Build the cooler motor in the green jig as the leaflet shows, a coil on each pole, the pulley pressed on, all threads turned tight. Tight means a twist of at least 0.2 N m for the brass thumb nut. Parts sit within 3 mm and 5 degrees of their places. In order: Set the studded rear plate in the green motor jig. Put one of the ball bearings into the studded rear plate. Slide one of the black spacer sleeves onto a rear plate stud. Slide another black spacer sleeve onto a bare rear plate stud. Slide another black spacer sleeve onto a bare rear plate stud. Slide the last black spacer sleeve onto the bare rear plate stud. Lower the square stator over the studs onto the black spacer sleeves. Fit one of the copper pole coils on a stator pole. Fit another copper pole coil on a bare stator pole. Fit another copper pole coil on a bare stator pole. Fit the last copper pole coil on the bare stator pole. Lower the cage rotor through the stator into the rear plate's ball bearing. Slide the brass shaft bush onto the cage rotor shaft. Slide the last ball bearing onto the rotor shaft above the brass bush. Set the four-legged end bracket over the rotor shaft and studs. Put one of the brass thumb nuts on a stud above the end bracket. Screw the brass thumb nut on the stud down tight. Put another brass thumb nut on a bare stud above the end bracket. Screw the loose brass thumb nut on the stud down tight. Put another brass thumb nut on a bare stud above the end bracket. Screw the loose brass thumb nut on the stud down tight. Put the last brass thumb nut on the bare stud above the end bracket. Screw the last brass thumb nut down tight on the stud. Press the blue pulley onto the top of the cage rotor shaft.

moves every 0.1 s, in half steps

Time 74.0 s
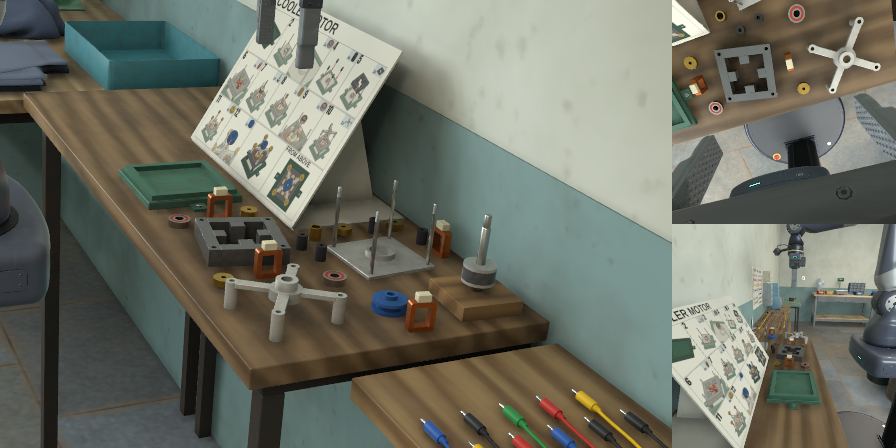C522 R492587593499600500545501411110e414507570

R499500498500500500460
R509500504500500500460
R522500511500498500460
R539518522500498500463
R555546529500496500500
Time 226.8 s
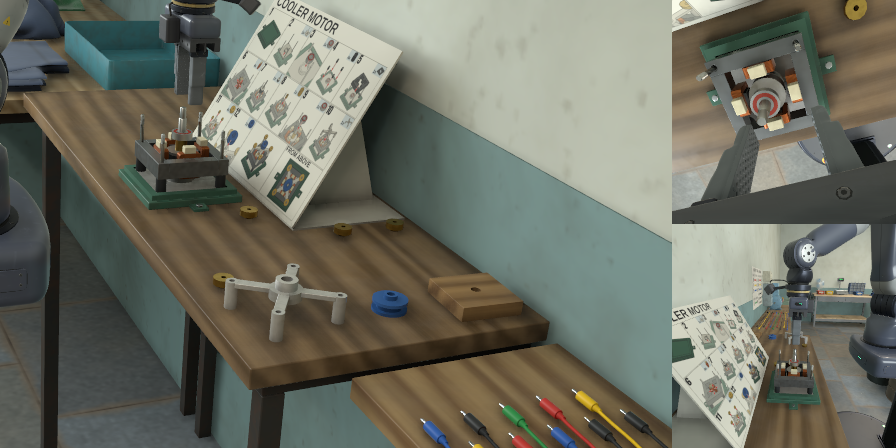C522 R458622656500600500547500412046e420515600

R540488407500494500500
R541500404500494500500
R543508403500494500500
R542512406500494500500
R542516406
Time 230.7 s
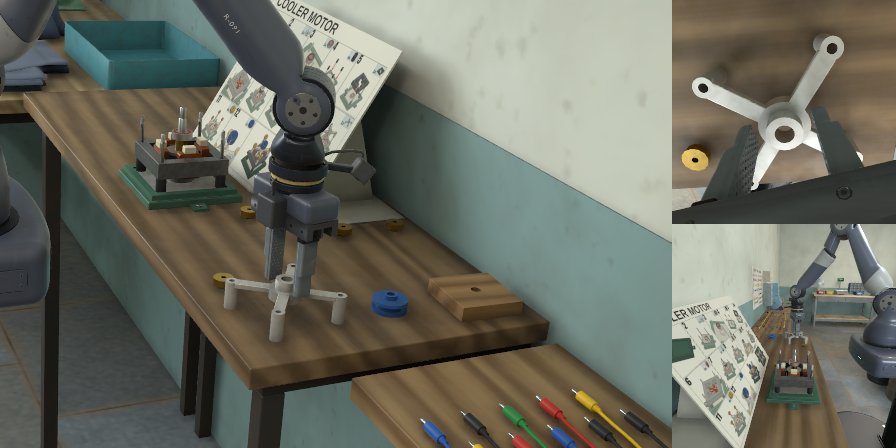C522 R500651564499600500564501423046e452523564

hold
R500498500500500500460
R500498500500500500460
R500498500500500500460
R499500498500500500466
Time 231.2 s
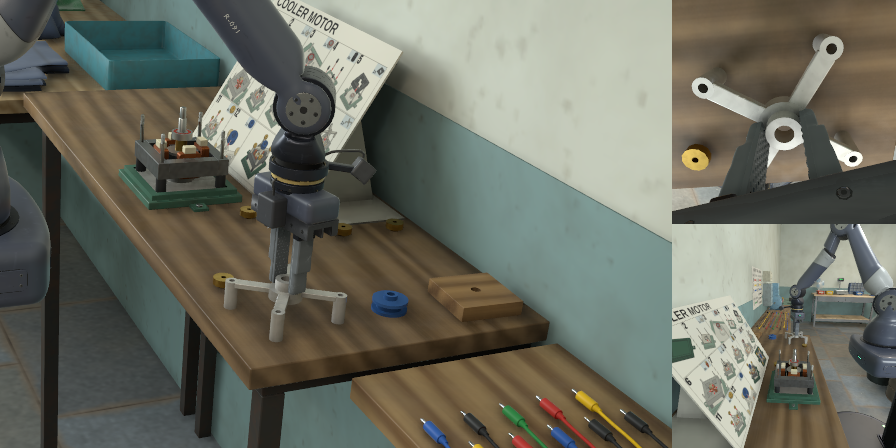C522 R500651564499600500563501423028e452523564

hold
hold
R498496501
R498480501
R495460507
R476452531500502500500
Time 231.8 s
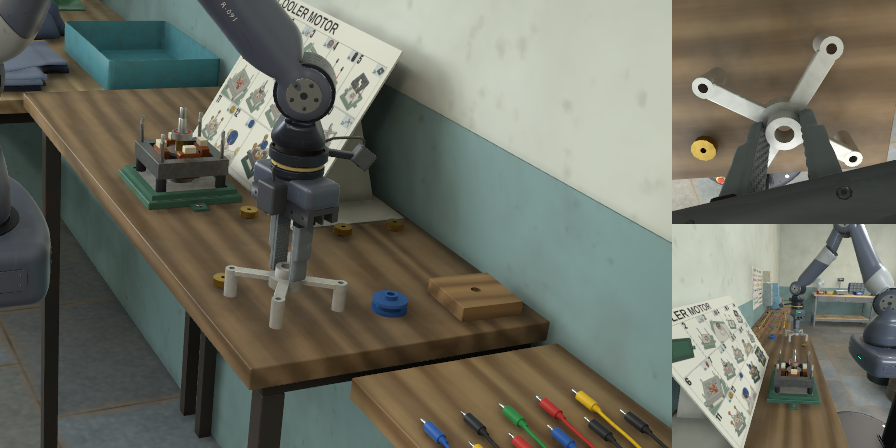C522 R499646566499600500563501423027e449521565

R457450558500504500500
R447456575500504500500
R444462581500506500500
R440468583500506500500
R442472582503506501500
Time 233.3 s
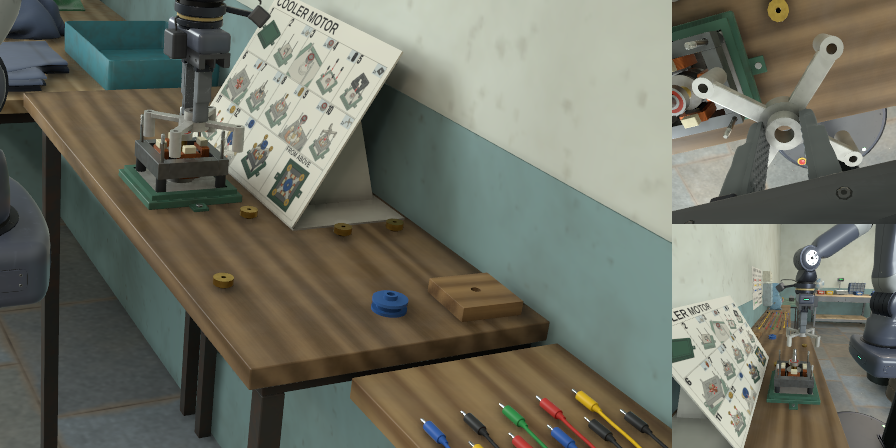C522 R461621636500600499550500413027e417510586

R475476600501506502500
R474478599
R475484596502504499500
R478494585502504499500
R488512552
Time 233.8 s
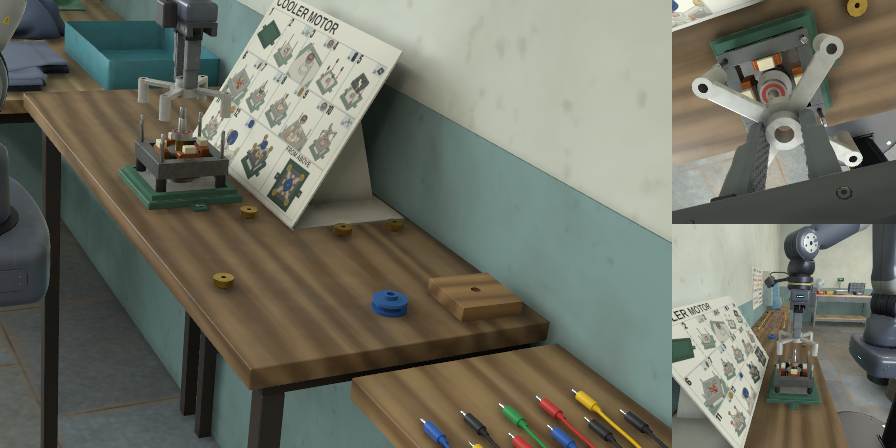C522 R455618661500600499546499411027e418514599

R495524521501502502500
R499518503
hold
hold
hold
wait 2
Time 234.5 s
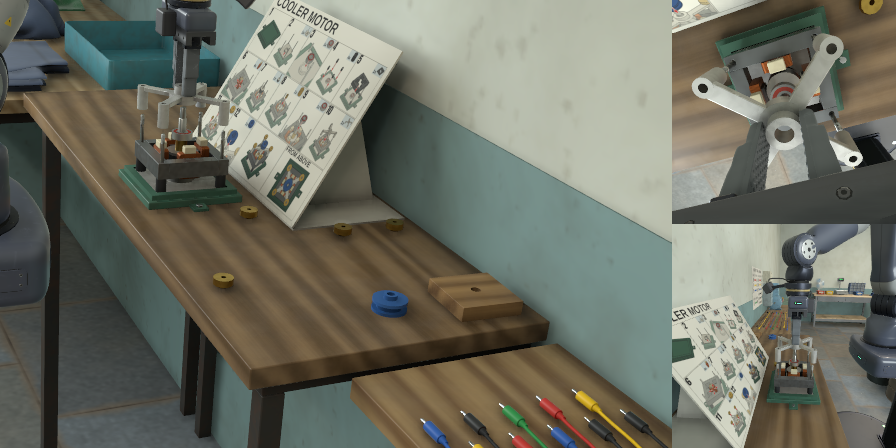C522 R454621663499600499546500411027e420516602

R502498495
hold
hold
hold
R499502498
R499508498502500499500
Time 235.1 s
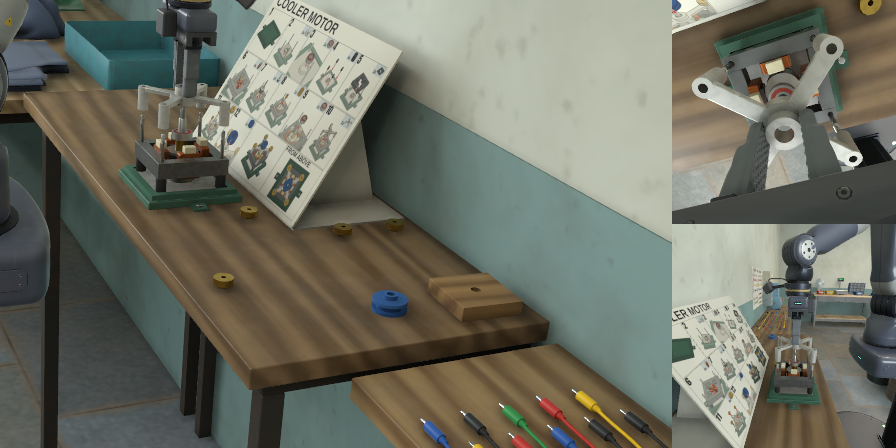C522 R455622662499600499546500411027e420516602

R499510498
R499508498
hold
hold
hold
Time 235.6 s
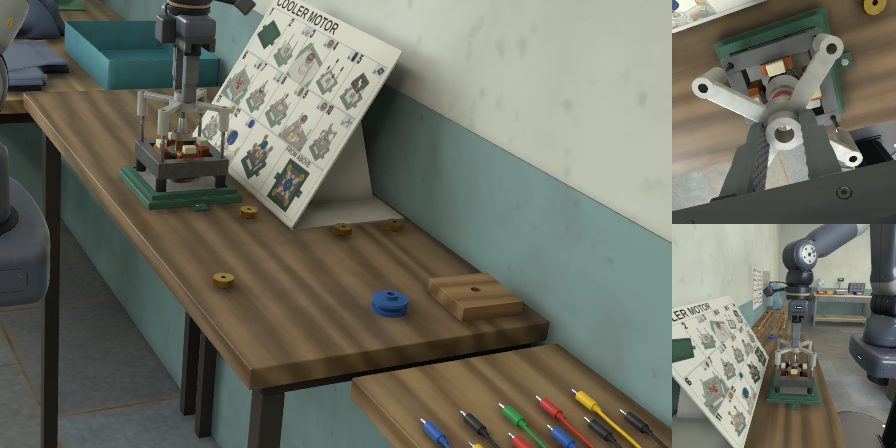C522 R455624663499600500546500411027e420516603

R501504497
R501510497
R501512497
R499508498
hold
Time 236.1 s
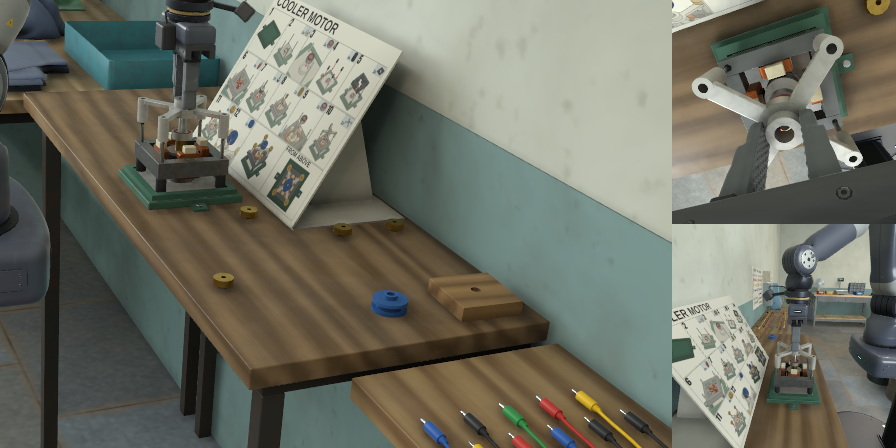C522 R455627663499600500546500411027e421517604

hold
R501498497
hold
R501500497
R499510498
R499520498
R499524498
R501522497
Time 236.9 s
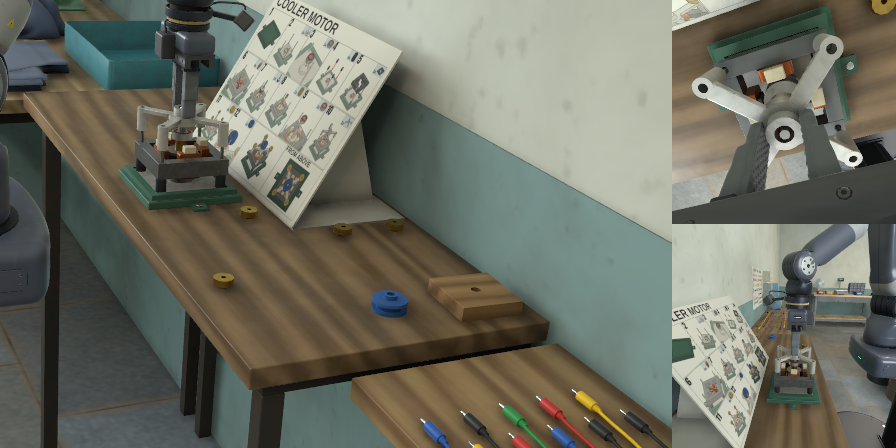C522 R455631663499600500546500411027e422519606

R501514497
hold
hold
hold
R499500498
R499504498
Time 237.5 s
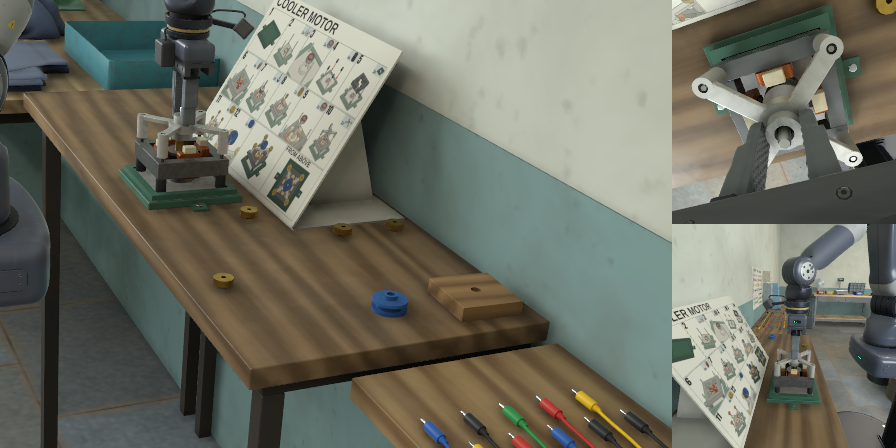C522 R455633663500600500546500411027e423519607

R499506498
R499504498
hold
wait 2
R500500496
R500504496500500500511
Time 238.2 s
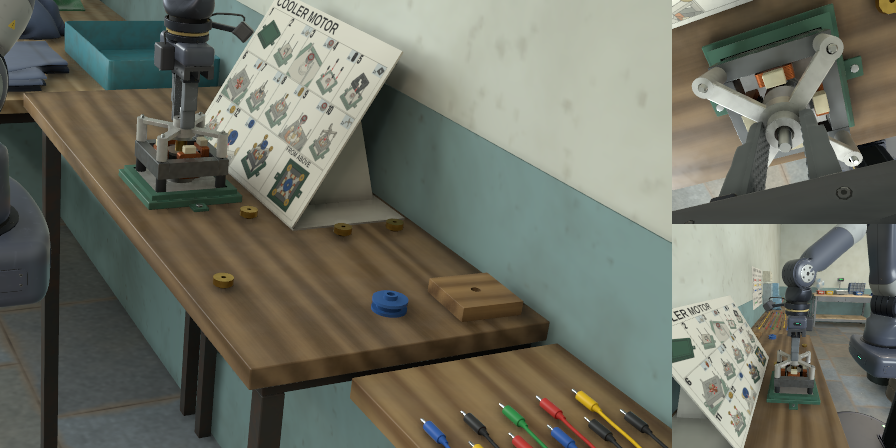C522 R455634663500600500546500411027e423520608

R499504498
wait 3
R501498497
hold
hold
R499480498
R500458496
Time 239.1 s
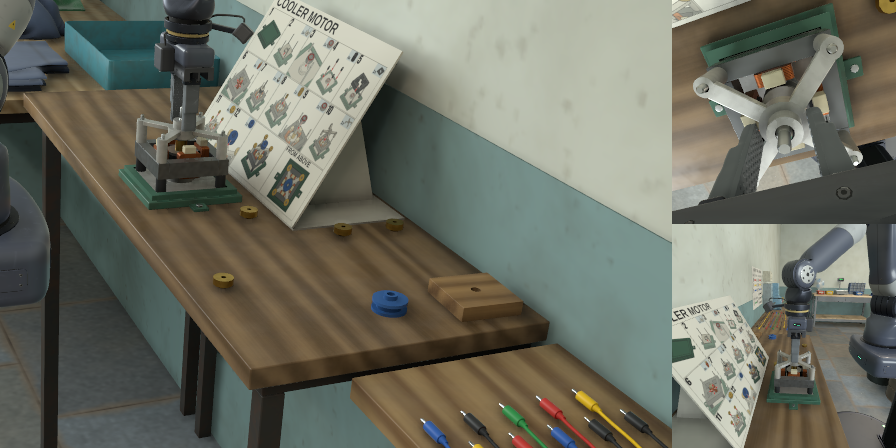C522 R455633663499600500546500411038e423519607

R504440482500498500500
R511436462500496500500
R518460433500494500500
R524490411500492500500
R528510402500490500500
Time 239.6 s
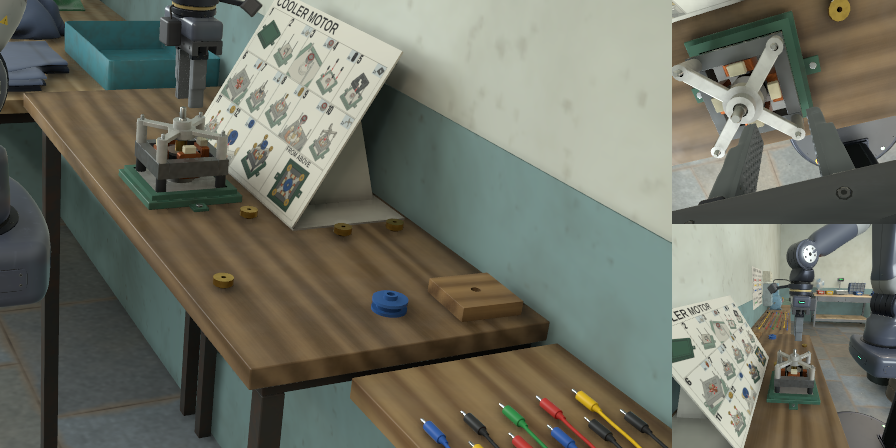C522 R458622649499600500550500413038e419513595

R528520402500492500506
R528528402499492498500
R528530405497490499500
R528530405498490501500
R528530405500490500500
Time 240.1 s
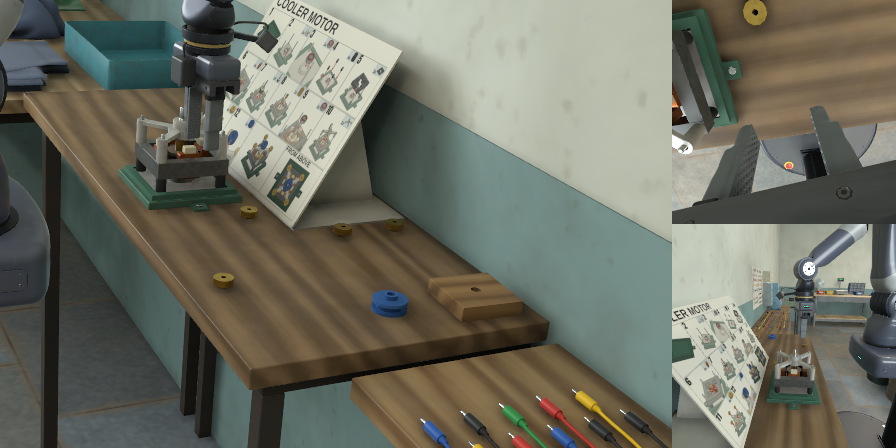C522 R466630624499600500557501418044e422511585

R528530405499490498500
R528530405499490498500
R528532405498490501500
R528534405498492501500
R527536408499492498500
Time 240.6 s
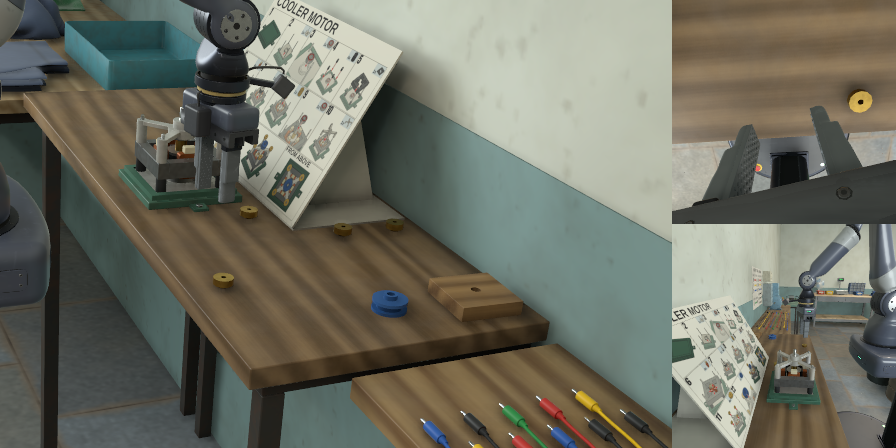C522 R474638598499600501564501423044e429512578

R526540410499492498500
R525548420499492498500
R521552434498494501500
R511546462498496501500
R504538486
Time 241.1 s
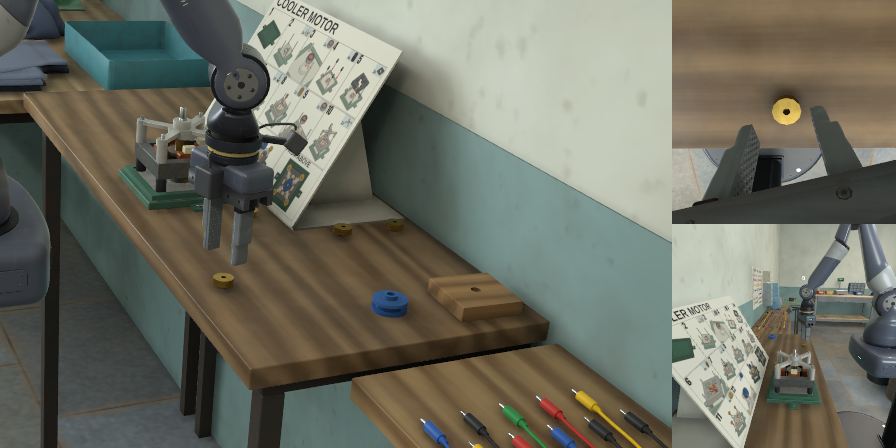C522 R480651580499600501569501428044e442517573

R501522497
hold
hold
hold
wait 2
R498500501
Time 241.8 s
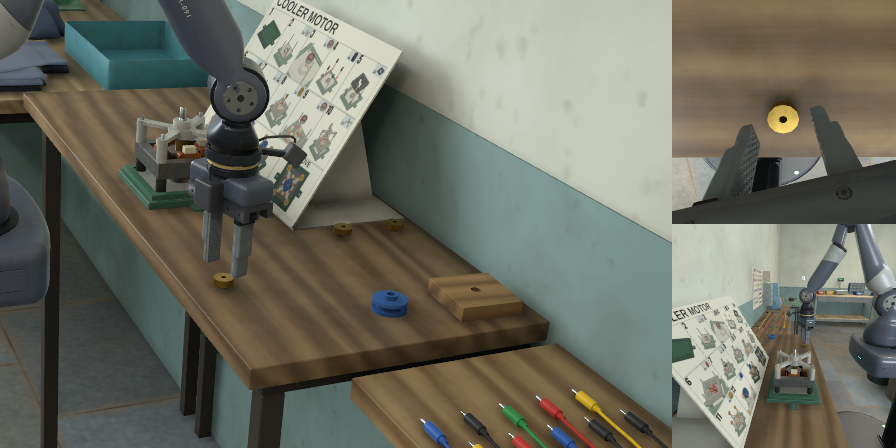C522 R480654579499600500569501428044e445519573

hold
R498500501
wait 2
R499510498
R499522498
R499526498
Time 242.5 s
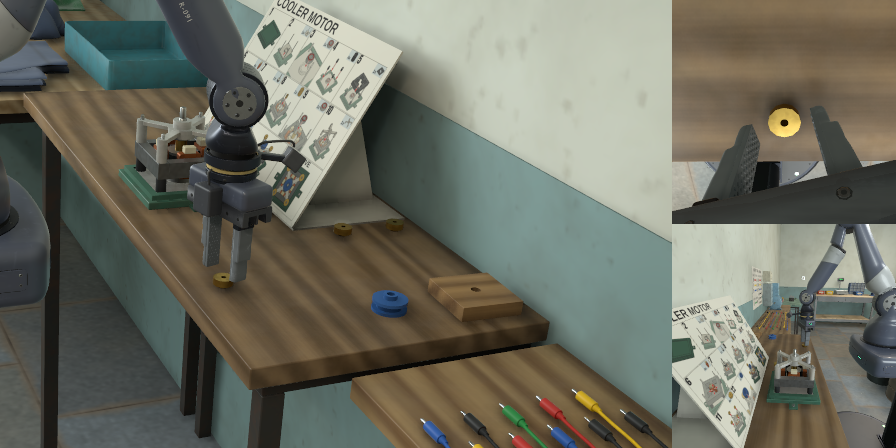C522 R479656580499600500569501428044e447520574

R500520500
R500510500
hold
hold
R499500498500500500460
R499500498500500500460
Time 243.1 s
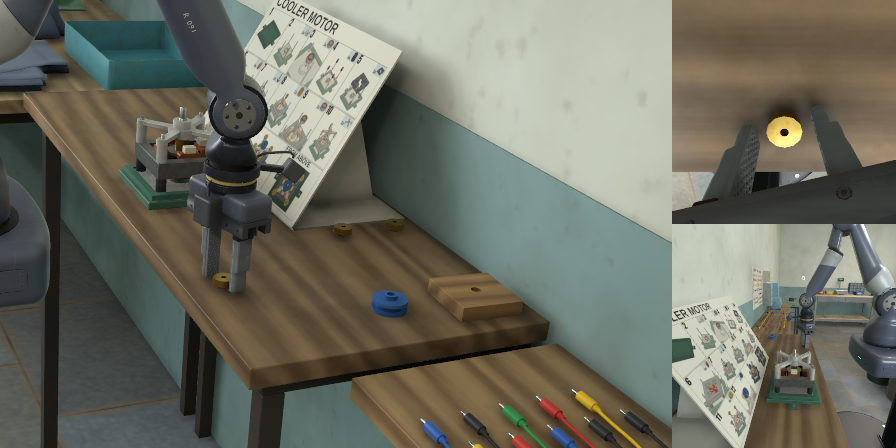C522 R480659580499600500569501428044e449522574

R500500500500500500460
R498498501500500500465
hold
hold
R499496498
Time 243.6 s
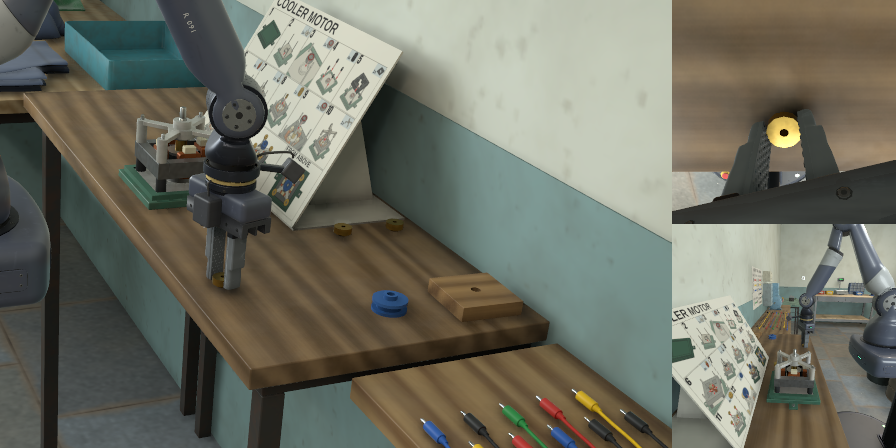C522 R479659580499600500569501428025e449522574

R500480500
R499460503502498499500
R494438519500492500500
R491424537500488500500
R486428562500486500500
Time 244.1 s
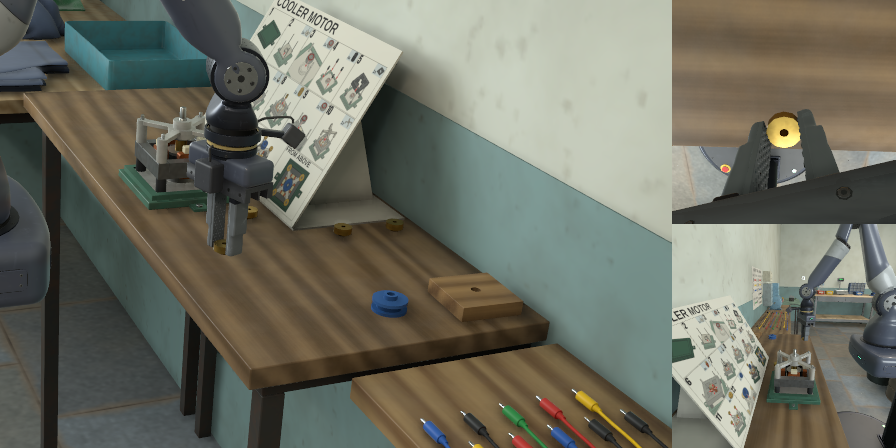C522 R479646584499600500573501431025e437515574

R483442578500486500500
R483454589500484500500
R481460595500482500500
R480468597501482502500
R479474598503482501500
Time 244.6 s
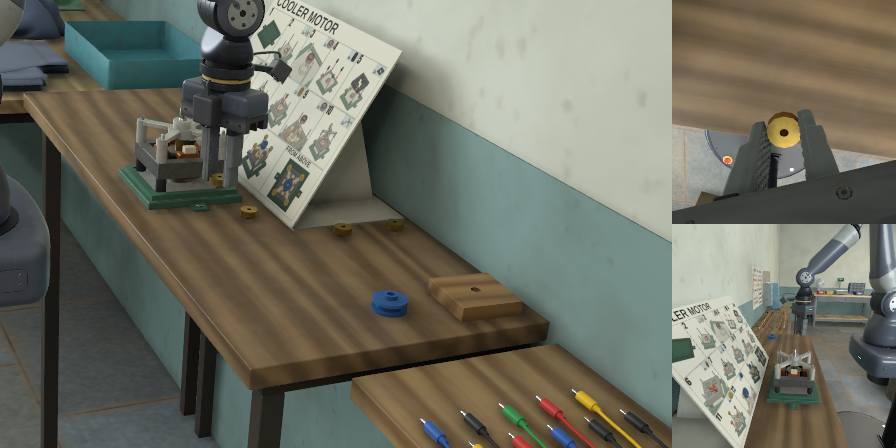C522 R474634608499600499582500443025e426511581

R479478598503480501500
R480476600500480500500
R480478597500482500500
R481478599503482501500
R481478599503482501500
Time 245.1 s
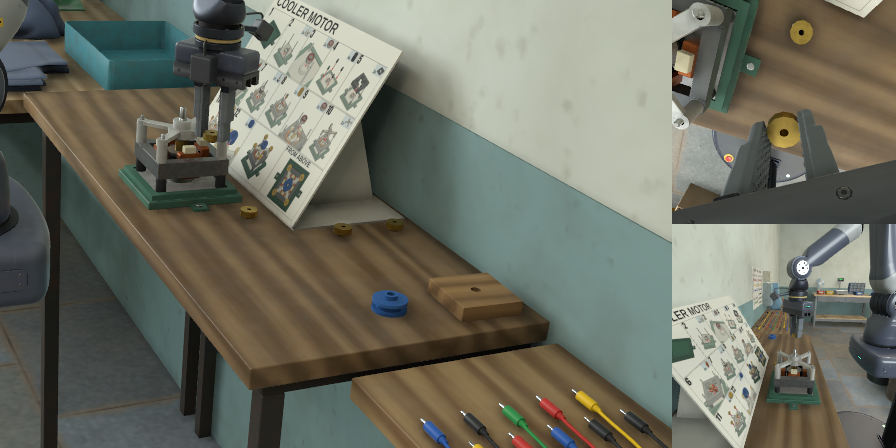C522 R469628632500600499591500457025e424513591

R480478597500482500500
R479480598500482500500
R479482598501482502500
R480484600501482502500
R479492598502484499500
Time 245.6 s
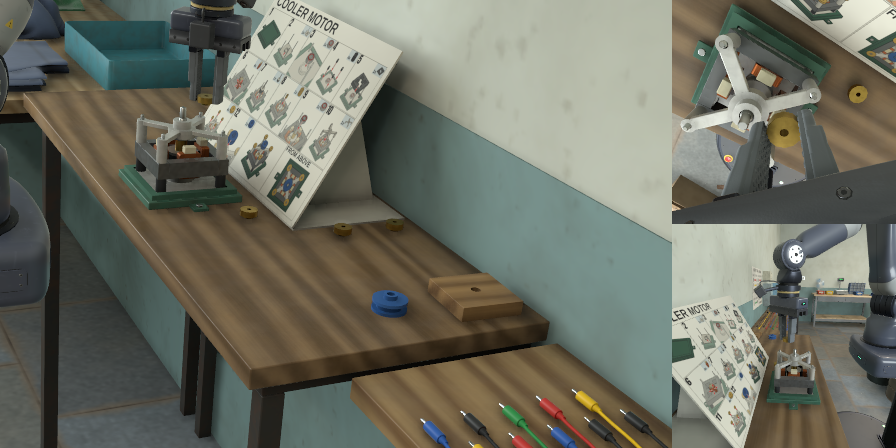C522 R463623662499600499597501475025e424518604

R479508591502486499500
R486524574501488502500
R493532545501492502500
R497534515
R499520498
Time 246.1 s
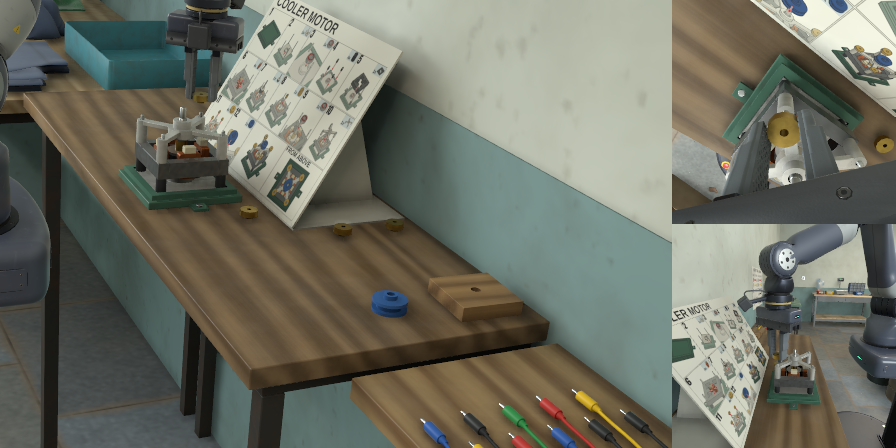C522 R459629679499600499599501484025e426526616

hold
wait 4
R500498496
hold
hold
hold
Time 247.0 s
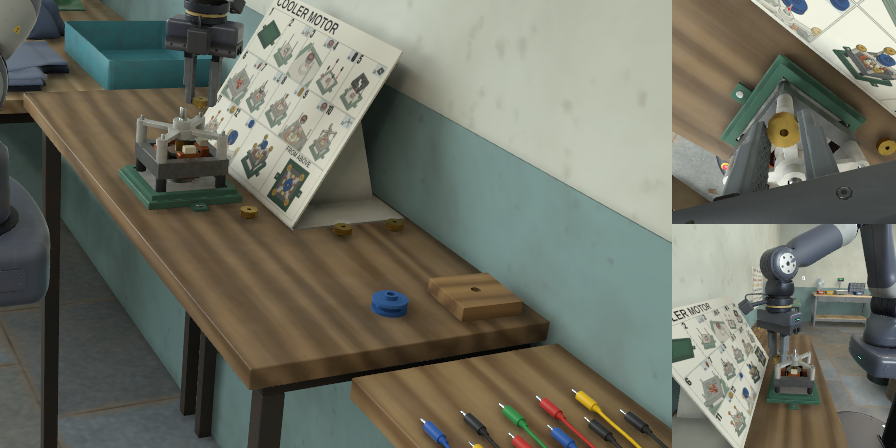C522 R459630679499600499599501484025e426526616

R501504497
R501512497
R501514497
R501510497
R501504497
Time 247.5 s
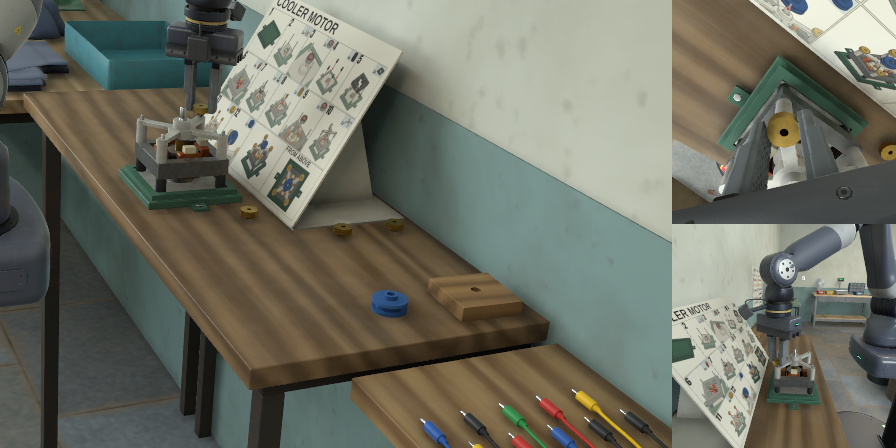C522 R460633678499600499599501484025e427527617

hold
hold
R500498496502544499500
R500500496502590499500
R500500496502608499500
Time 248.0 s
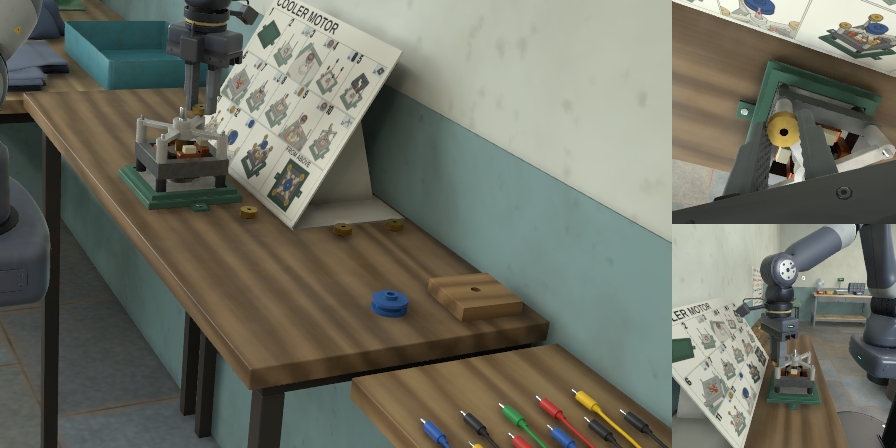C522 R460633678499600500583501444024e427527617

R498500496500610500500
R498500496500608500500
R498500496500610500500
R498500496500610500500
R500500496500608500500
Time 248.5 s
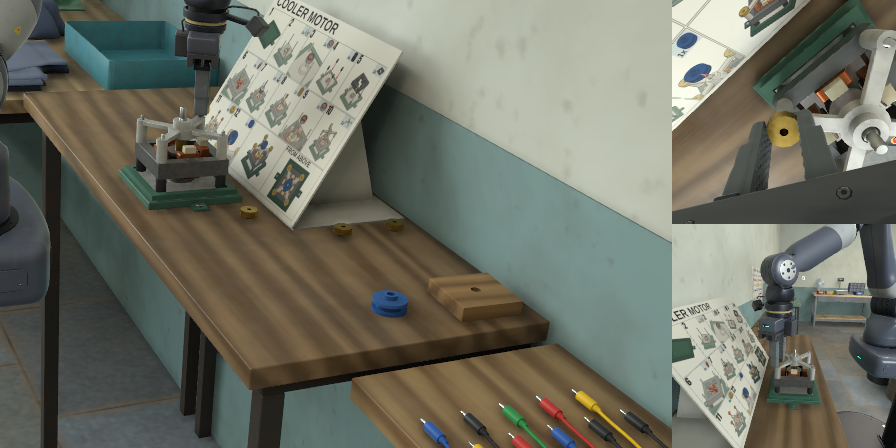C522 R460633678500600500496500400024e426527617

R500500496500610500500
R500500496500612500500
R498500496500610500500
R498500496500608500500
R498500496502608499500
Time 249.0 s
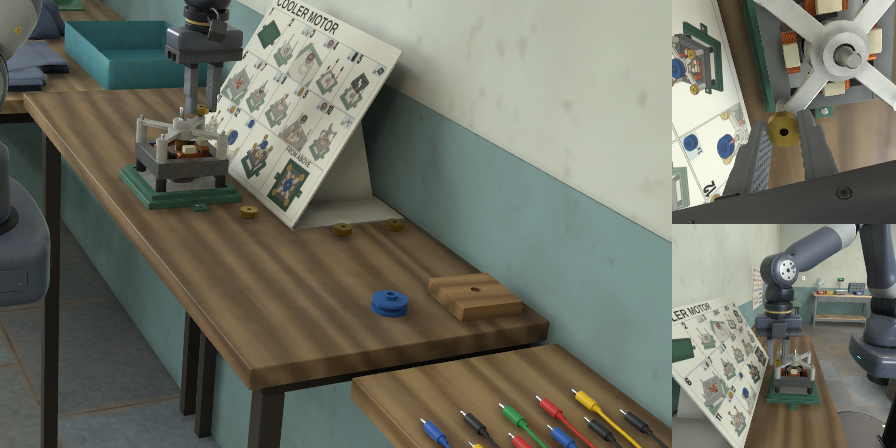C522 R460633678500600499412499453024e426527617

R500500496502610499500
R500500496500608500500
R500500496500602500500
R498498496500564500500
R498498496500524500500
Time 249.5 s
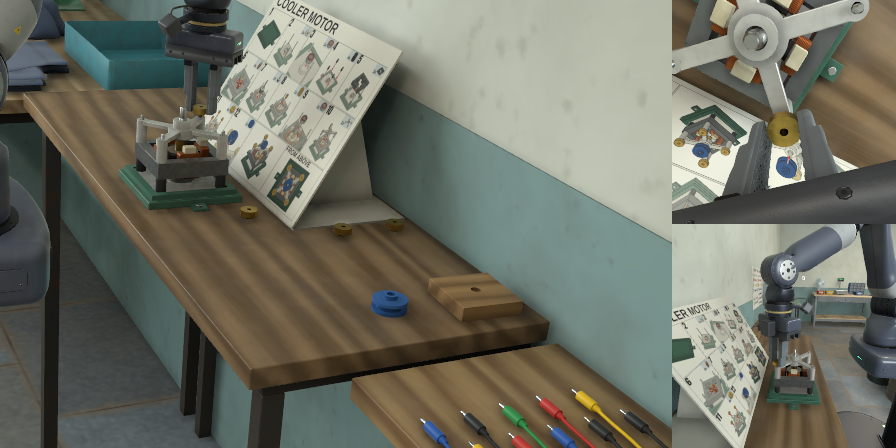C522 R460633678500600500404500529024e426527617

hold
hold
R500500496500498500511
hold
R499498498
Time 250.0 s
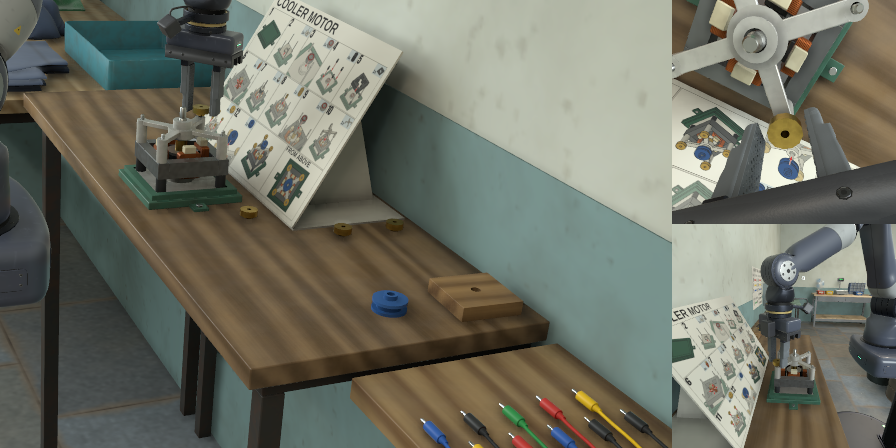C522 R460633678500600500404500530035e427527617

hold
R499498498500492500500
R501498497500454500500
R499496498500412500500
R499496498500394500500
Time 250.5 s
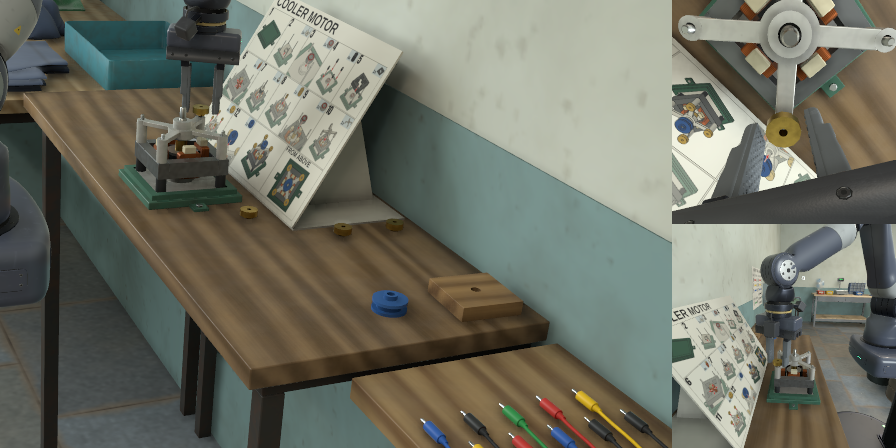C522 R459633678500600499401500486035e426527617

R499498498500390500500
R501498497500388500500
R501498497500390500500
R501498497500390500500
R498498496500390500500
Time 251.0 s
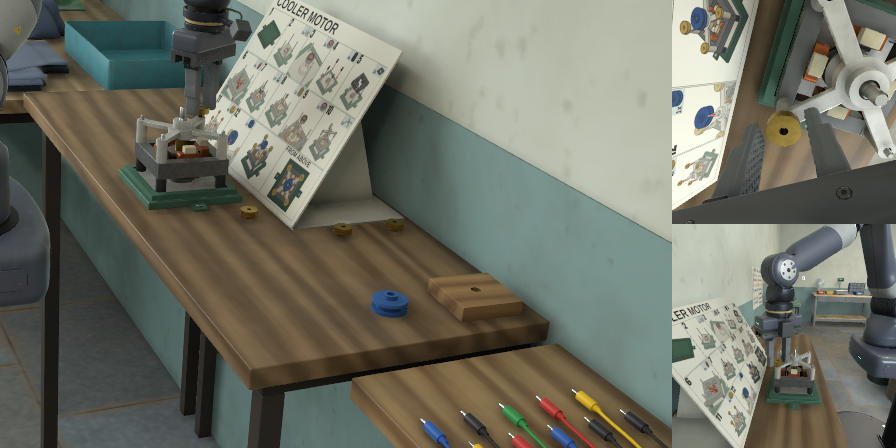C522 R460633678500600500462500407035e426527617

R498498496500390500500
R499498498500390500500
R501500497500388500500
R501500497500388500500
R501498497498390501500
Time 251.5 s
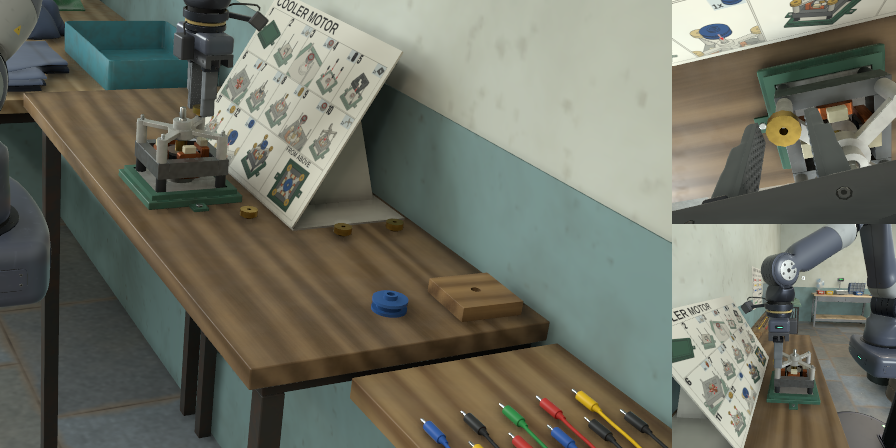C522 R460633678500600500561500421035e426527617

R499498498500392500500
R499498498500388500500
R500498496500390500500
R501498497500390500500
R499498498500388500500
